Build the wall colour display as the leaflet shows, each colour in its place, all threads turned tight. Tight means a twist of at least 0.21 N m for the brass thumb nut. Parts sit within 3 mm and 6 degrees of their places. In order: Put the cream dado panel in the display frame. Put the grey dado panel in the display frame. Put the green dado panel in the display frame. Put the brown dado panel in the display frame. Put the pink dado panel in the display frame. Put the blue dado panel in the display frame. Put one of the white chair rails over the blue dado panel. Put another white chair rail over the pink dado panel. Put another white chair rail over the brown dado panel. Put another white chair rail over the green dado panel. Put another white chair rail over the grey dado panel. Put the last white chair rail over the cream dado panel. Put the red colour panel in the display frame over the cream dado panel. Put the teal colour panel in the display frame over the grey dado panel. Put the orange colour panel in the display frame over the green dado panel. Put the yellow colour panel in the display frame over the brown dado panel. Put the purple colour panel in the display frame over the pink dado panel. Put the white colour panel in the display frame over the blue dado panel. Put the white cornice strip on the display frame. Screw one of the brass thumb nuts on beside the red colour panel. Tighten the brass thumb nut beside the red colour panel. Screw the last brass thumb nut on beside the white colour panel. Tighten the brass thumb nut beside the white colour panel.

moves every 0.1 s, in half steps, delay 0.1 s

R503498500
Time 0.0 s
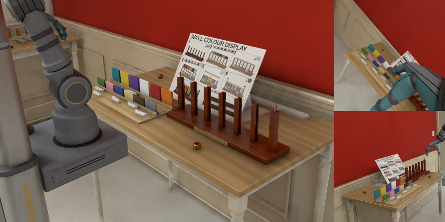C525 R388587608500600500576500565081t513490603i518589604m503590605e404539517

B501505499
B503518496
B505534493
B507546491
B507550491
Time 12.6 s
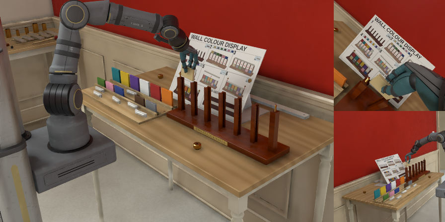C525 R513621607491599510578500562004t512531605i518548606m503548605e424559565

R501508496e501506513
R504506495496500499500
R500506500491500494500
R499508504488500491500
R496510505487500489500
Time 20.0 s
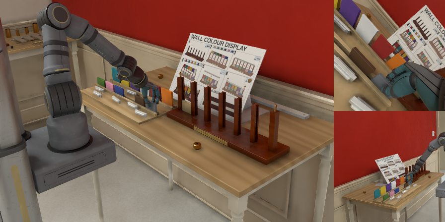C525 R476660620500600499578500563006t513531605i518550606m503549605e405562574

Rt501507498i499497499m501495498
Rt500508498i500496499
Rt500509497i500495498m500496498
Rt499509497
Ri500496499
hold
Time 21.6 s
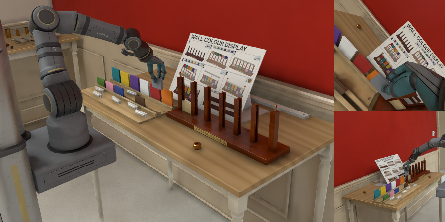C525 R486629625503600498578499563004t513532605i518549606m503548605e396565577

R570384485497500492500e534500513
R576408461498500493500
R582432440498500495500
R590462417498500495500
R597484401498500495500
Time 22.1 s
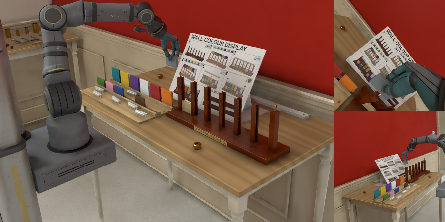C525 R502610616507600496578497563004t513532605i518549606m503548605e405563577

R601508391498500493500
R595524394e571490478
R579536413498500495500e563500488
R562540436
R537538461
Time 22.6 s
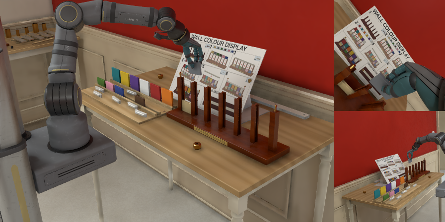C525 R521615596511599494578495563004t513532605i518549606m503548605e420561572

R519532479
R507520494
R503510499
hold
hold
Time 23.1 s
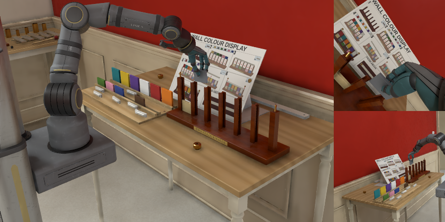C525 R523620593511599494578495563004t513532605i518549606m503548605e423562572

hold
R499502502
R499506504498496499500
R499510504497494501500
R501512503497494501500
R501512503
R499508504
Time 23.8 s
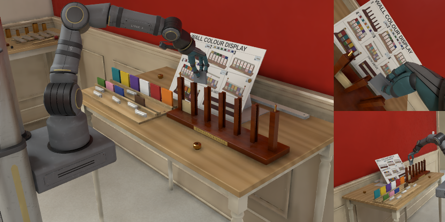C525 R523621594511599493576496565004t513532605i518549606m503548605e423562573

R497506501504500501500
R500506500509500506500
R504508495512500509500
R507510494513500511500
R507508494512500509500
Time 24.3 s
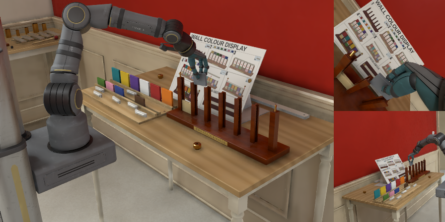C525 R523623594508600497576496565004t513532605i518549606m503548605e425562572

R504504495509500506500
hold
hold
hold
R501508498
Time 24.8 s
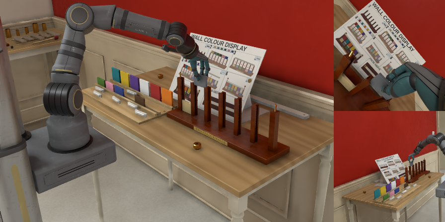C525 R523624593504600502576495565004t513532605i518549606m503548605e427562571

R501520498501500503500
R501544498505500504500
R503564499507500505500
R501584498e526520521
R501596498e527534541
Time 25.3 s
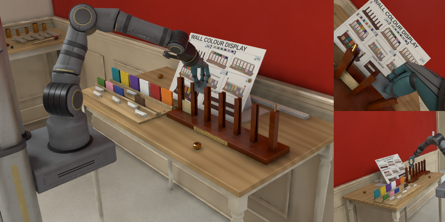C525 R524634593502600505576495565004t512532605i518549606m503548605e430564573

R501602498e527542547
R500598500e527546547
R500580500e523542541
R501562498e517534533
R501540498e510526523
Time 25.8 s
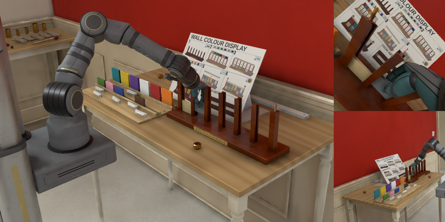C525 R523652593502600506576495565004t512532605i518549606m503548605e435571581

R501526498e507520516
R500512500
hold
hold
Rt499502499i500497499m500497498
R500502500t500501500i500499500m500499500
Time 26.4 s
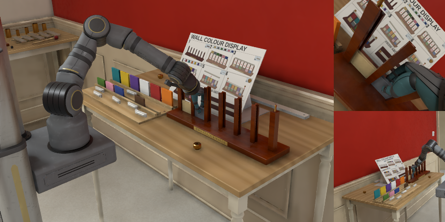C525 R524657593502600506576495565004t512532605i518549606m503548605e436575584

R500500500t500499500i500501500m500501500
R500496500i500502500m500502500
R501486498t500499500i500502500m500502500
R501472498t500498500i500503500m500503500
R503442499t500494500i500505500m500505500
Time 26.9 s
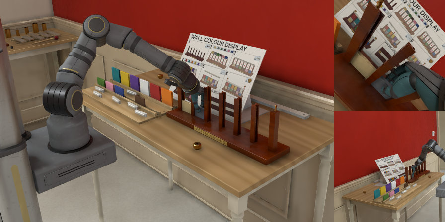C525 R523655593502600506576495565008t512530605i519551606m503550605e436575584

R502414501t500489500i500509500m500510500
R502390501t500485500i499513500m500514500
R500380500t501487500m500511500
R496394505i499507499
R488414515
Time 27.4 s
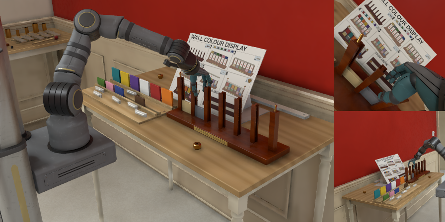C525 R523633593502600506576495565038t513514605i518565606m503565606e429568580

R471436540499500502500
R451450569
R428466596
R410478613
R397488621497500501500e404514527
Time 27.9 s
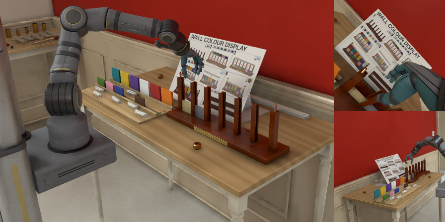C525 R512622609502600505576495564041t513513605i518566605m503566605e416566581

R392498621e403526528
R389506620497502501500e405534529
R388512617e410538523
R385516614e415542520
R382522610499500502500e421548516
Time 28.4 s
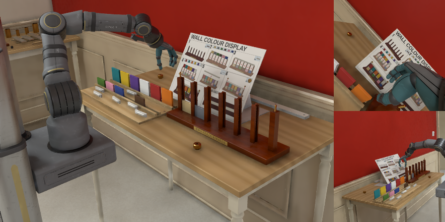C525 R487623635502600504577496564041t513513605i518566605m503566605e395573587

R380526608e426552514
R379528605497500503500
R380530603
R379532601497502501500
R379536601
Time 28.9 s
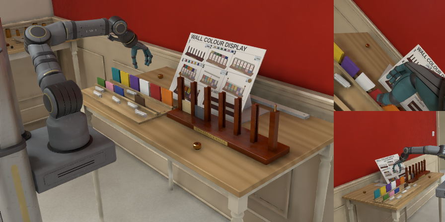C525 R463629656501600502577498563041t513513605i518566605m503566605e383583589

R377538600e464564516
R380540599499500502500
R378544598e489548517
R380548597499500502500e506534522
R384548594499500502500e520528525
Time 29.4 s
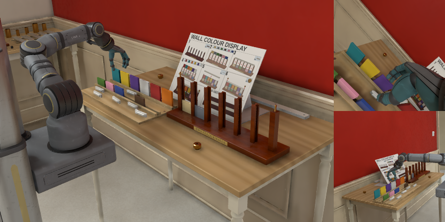C525 R436638678501600500578499563041t513513605i518566605m503566605e376596592

R398548585e528530528
R417546570e531534531
R444540549e525528523
R468532528e518516515
R487518512
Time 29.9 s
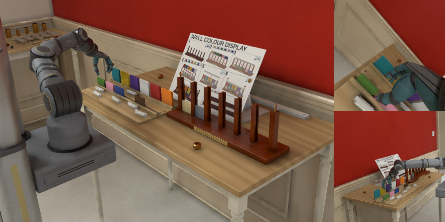C525 R417648694500600499578500563041t513513605i518566605m503566605e381603598

hold
hold
hold
R500502504t500504500i500497501m500497500
R497508507t500510500i500492501m500491500
R492520514500502500500t500506500i500493500m500494500
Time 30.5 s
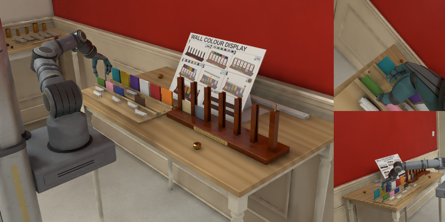C525 R416650695500600500578500563038t513514605i517565606m503565605e382603599

R489530517t500507499i500496499m500497499e522520515
R490540515t500502500i500496500m500498500e519520512
R496542511i500498500m500499500e515516510
R498536506t500504499i500496499m500498500e509512506
R499526502t500502500i500497500m500498500e505508504
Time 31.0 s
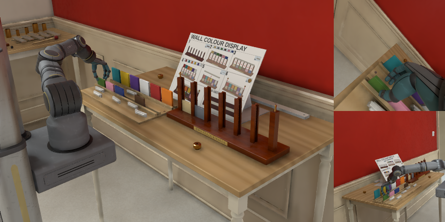C525 R413657698500600500578500562024t513521605i517557606m503558605e386607601

R500512500501500503500i500498500m500499500
Rt500505499i500497499m500498499
Rt499500500i500499500m500499500
Rt500504499i500497500m500498500
Rt500499501i500501501
Rt500504500i501497500m500497500
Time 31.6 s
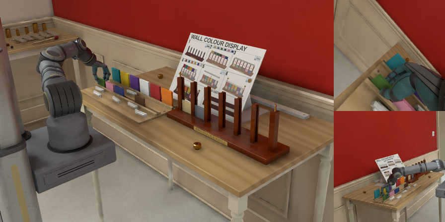C525 R413660698499600500578501562015t513526604i517553605m503555605e386608602

Ri501497500
Rt500504500m500497500
Rt500504500i500497500m500497500
Rt500504500i500497500m500497500
Rt501505500m500497501
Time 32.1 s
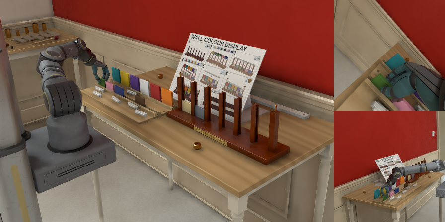C525 R413660698499600500578500562008t513530604i518550605m503552605e386608602

Rt501506499i499497500m500497500
Rt500507498m500496499
Rt500509497i499496499m500495498
Rt500509497
Rt500509497
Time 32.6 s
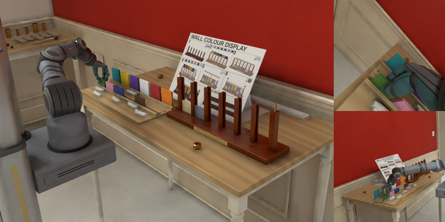C525 R413660698499600500578500562004t513533604i518549606m503549606e386608602

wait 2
R503488499
R503476499
R510468497
R521464495
R547456490
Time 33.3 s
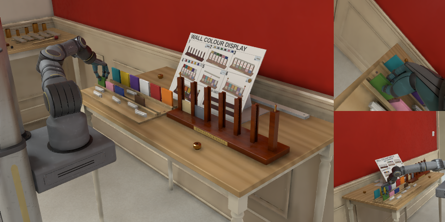C525 R414656698499600500578500562004t513533604i518549606m503549606e387606602

R573446484499500497500
R600434468
R620426452
R629420435499500497500
R631420423
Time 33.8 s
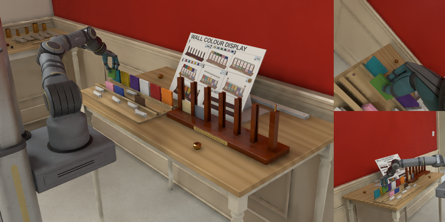C525 R430645694500600500578500562004t513533604i518549606m503549606e389598600

R628424410497500497500
R622428402497500497500
R617434393498500495500
R611436387498500495500
R609442382
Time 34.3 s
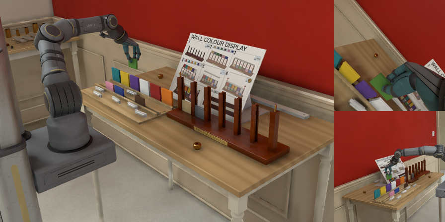C525 R459627672503600499578498562004t513533604i518549606m503549606e393578590

R607446376497500497500e533432444
R604452371495502496500e536436441
R601456368e537442437
R599460367496500494500
R598466365
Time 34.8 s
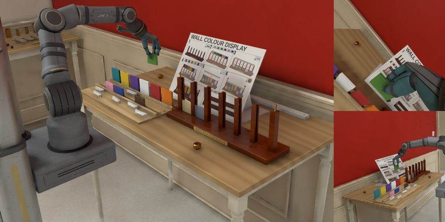C525 R480617648506600497578497562004t513533604i518550606m503549606e399566580

R599472363498500495500
R600476361497500497500
R600482361497500497500
R600486361497500497500
R601494363
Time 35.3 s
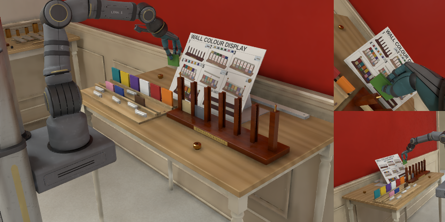C525 R504611615509599495578496563004t513533604i518550606m503549606e412557563

R605500365497500497500
R607510370
R605518380498500495500
R595528400e572528530
R577534423e565532536
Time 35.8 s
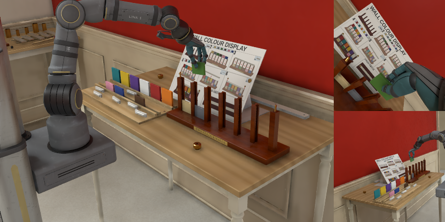C525 R526612587511599494577495563004t513533604i518550606m503549606e427559563

R551536453e548528532
R527532476e525518523
R508522490
hold
hold
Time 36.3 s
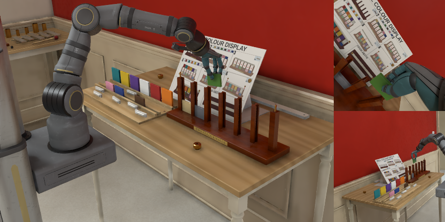C525 R534619579512599494578495563004t513533604i518550606m503549606e433563568

hold
R502500501
R502504501503496499500
R502508501506492500500
R502512501507492498500e509504499
R502514501e508508507
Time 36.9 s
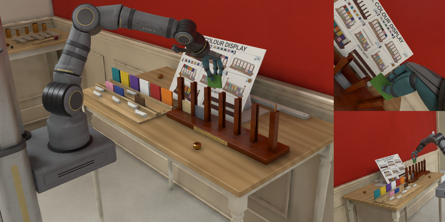C525 R534620579512599496576493565004t513533604i518550606m503549606e434563567

R501512503502498501500e503508514
R499508504e501506513
R497506503503500503500e502506512
R500506500509500506500e510508508
R504506495512500509500
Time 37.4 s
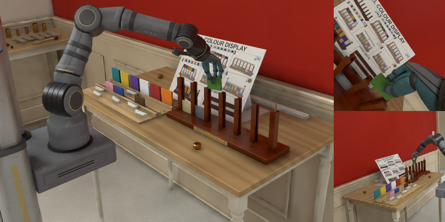C525 R534622580511599498575492566004t513533604i518550606m503549606e435564570

R507508494513500510500e526514506
R505508493512500509500e522514504
R504506495509500506500
hold
hold
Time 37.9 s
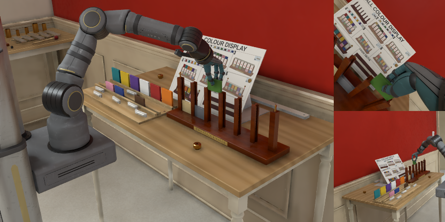C525 R535624579506600506575492565004t513533604i518550606m503549606e438566571

hold
R500500500
hold
hold
R500502500
hold
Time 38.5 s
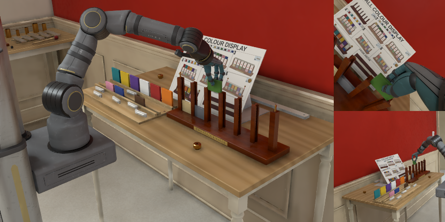C525 R535624579506600507575491565004t513533604i518550606m503549606e439567571

hold
hold
R500508500
R500520500e506510513
R501542498501500503500e514520520
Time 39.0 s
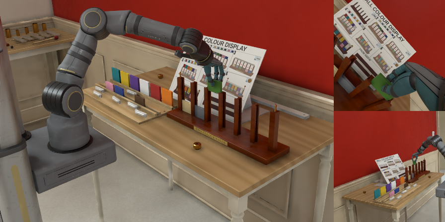C525 R535626579506600507575491565004t513533604i518550606m503549606e439567571

R503564499503498503500e522532530
R501584498e526538532
R501596498e527544536
R500600500e527548536
R500596500e527552536
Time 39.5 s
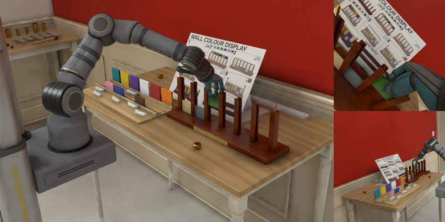C525 R535641579504600508575492566004t513533604i518550606m503549606e443573577

R501582498e522550532
R501562498e516540524
R501540498
R500524500
R500512500
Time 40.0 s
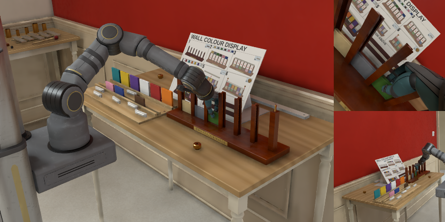C525 R535656579504600508575492566004t513533604i518550606m503549606e448583583

hold
hold
Rt499502500i500497499m500497499
R500502500t500501500i500499500m500499500
Rt500499500i500501500m500501500
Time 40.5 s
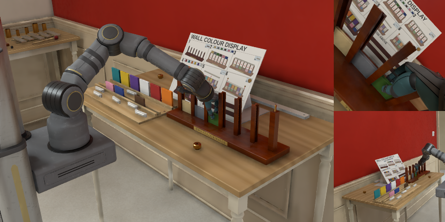C525 R535657579504600508575491566004t513532605i518549606m503549605e448583583

R500498500i500502500m500502500
R500486500t500499500i500502500m500502500
R502468501t500498500i500503500m500503500
R502436501t500494500i500505500m500505500
R501408498t500488499i500509499m500510499
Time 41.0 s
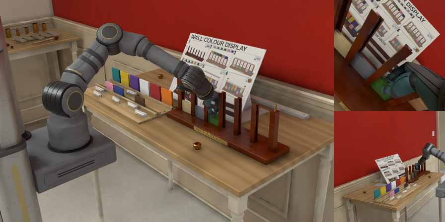C525 R535654579504600508575492566009t513530605i518553606m503552606e448582583

R501384498t500484500i500513499m500514500
R500378500m501510500
R494392510i500506500
R484412524499502502500t500496500
R465430555
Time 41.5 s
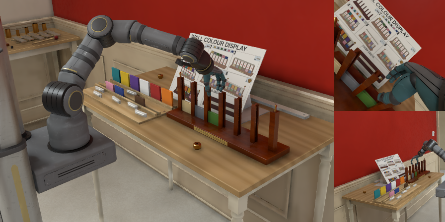C525 R534630580504600508575492566039t512514605i518566605m504565606e442575580

R445440586497502501500
R424452612
R408464625497502503500e394494536
R398480628497502503500e391506537
R390496627494502504500e389518536
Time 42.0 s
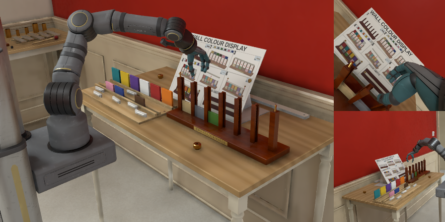C525 R518619603503600506576494564040t512513605i518566606m504565606e420571587

R381516617e386524528
R375532606494502504500e384532521
R371552589e382536512
R368568575497502503500e383542503
R368584558497502503500e386546494
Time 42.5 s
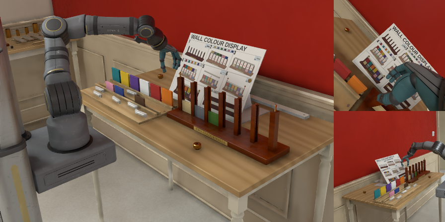C525 R490626625502600502578497563040t512513605i518566606m504565606e394578591

R374592543497502503500e394548486
R391596530497500503500e412544483
R415590520497500503500
R446574511
R470552505
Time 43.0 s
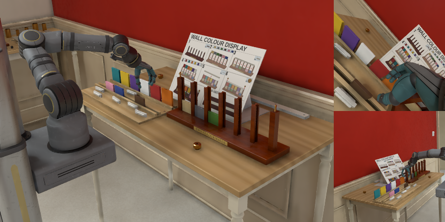C525 R469644632500600500578500563040t512513605i518566606m504565606e378586588

R488528502
R498512499
hold
R503500499
hold
hold
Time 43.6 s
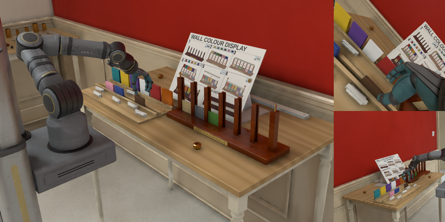C525 R466650633500600500578500563040t512513605i518566606m504565606e376588588

hold
R503498499
hold
R504498500
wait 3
R497504501t500504500i500497500m500497500
R494508504t500510500i500491500m500491500
R489520511t500503500i500498500m500499500
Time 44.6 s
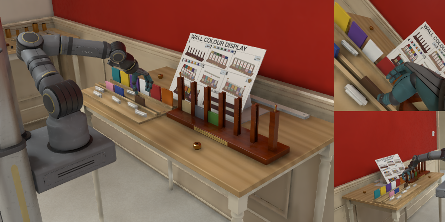C525 R466650633500600500578500563039t512513605i518565606m504565606e376588588

R488532515t501507499i500496499m500498499
R489542513t500503500i500496500m500496500
R493546508t500504500i500495500e496524511
R497538503t500503500i500496500e496518509
R499528502m500499500
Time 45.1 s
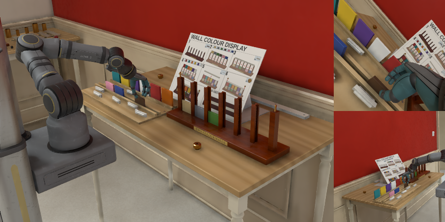C525 R463657635500600500578500563022t513522605i518557605m504557606e375591589

R500514500t500506499i500496499m500498499
Rt500500499i500499500
Rt500504499i500497499m500497499
Rt500499500i500500501m500499500
Rt500502500i500499500
